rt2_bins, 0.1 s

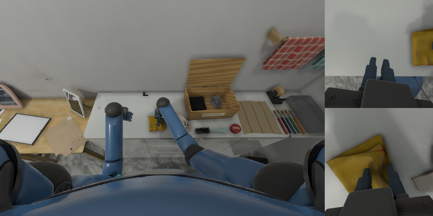R 494 8 23, 0 5 -100, -6 -100 -5, 34. L 456 217 140, 31 0 -95, -17 -98 -5, 14. Base. Head 0 58. Camera 99 0 832, 53 0 -85, 0 -100 0

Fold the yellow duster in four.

0 128 126 129 129 128 129 150 128 128 128 128 128 128 218 128 128 128 128 128
